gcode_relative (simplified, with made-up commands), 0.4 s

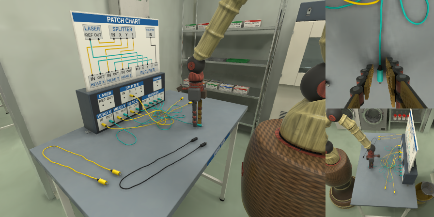R 430 -124 26, -7 1 -100, -4 -100 0, 25. Base. Camera 294 605 418, 36 -84 -40, -92 -39 -2

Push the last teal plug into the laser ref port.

G91 G1 X-1.1 Y0.7 Z-5.4 A0.0 B-0.1 C0.0 S24.7
